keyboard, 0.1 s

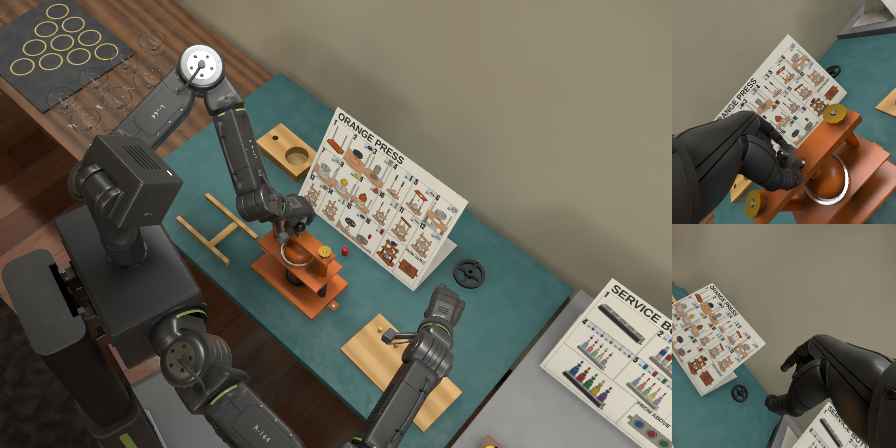R 260 1245 576, 16 91 39, 35 -42 84, 23, tips 12 15 104, 13 64 105, 5 37 62, -8 34 55, -18 33 50. L -22 1373 823, 0 100 0, -79 0 -61, 22, tips 13 -15 105, 12 -64 105, 5 -36 62, -8 -34 56, -18 -33 50. Base. Camera 1622, 4 85 52, 100 -5 0

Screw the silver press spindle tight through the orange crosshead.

L> r1 s1 x6 thumb 0 -6 0 index 0 6 0
